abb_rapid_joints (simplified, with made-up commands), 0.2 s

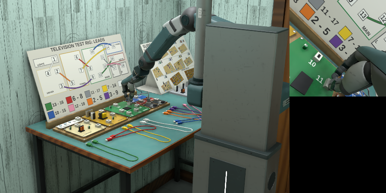R joints -80 69 66 6 -8, 179 718 57, 9 3 -100, 7 100 3, 1, tips 13 35 125, 17 58 127, 7 45 63. Torso joints 695. Base. Camera -1289 -545 698, 74 59 -31, 62 -78 0
MoveAbsJ [-79.8,68.8,66.1,5.8,-7.7], v10, fine, tool0;
g_MoveTo 1.4;
Set_thumb [12.8,35.4,125.3];
Set_index [17.3,58.3,126.8];
Set_middle [6.7,45.4,62.8];
Set_torso [694.6];
Set_base [0.0,0.0,0.0];

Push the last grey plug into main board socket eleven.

MoveAbsJ [-79.7,69.3,65.7,6.0,-4.9], v10, fine, tool0;
g_MoveTo 0.0;
Set_thumb [16.8,53.4,119.4];
Set_index [19.1,40.9,120.3];
Set_middle [6.7,45.4,62.7];
